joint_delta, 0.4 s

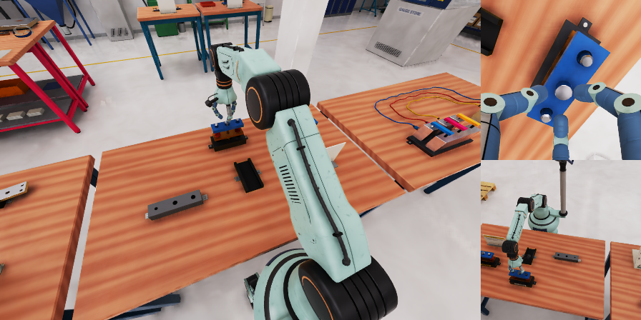R joints -2 47 51 0 76 2, 657 23 171, 1 0 -100, 100 0 1, 34, tips 0 -25 146, 22 12 146, -22 13 146. Torso joints 312. Base. Head -20 52. Camera 42 184 658, 58 -21 -78, -35 -94 0

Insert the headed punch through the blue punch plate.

R500274842500256504502t500499500i501501500m499501500 B500500500
